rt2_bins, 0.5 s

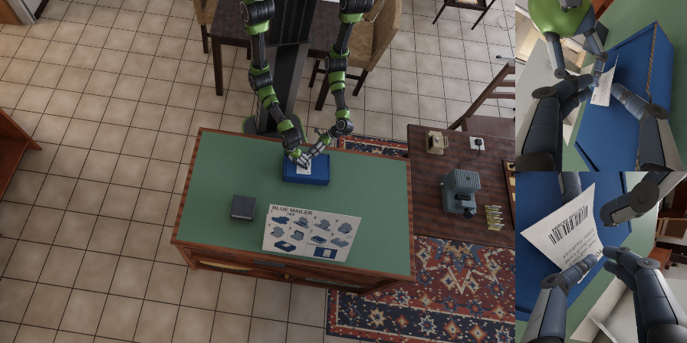R 558 -20 110, 44 57 -69, 41 56 72, 7, tips 0 -14 146, 12 10 147, -12 10 147. L 499 18 117, 49 -82 -29, -54 -3 -84, 24, tips 0 21 146, 12 -19 146, -12 -19 146. Base. Camera 1313 -505 1797, -41 12 -90, 19 98 5

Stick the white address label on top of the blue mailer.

0 122 129 110 128 128 128 244 128 129 128 128 128 128 128 128 128 128 128 128 128 128 128 207 128 128 127 128 128 128 128 128 128 128 128 128
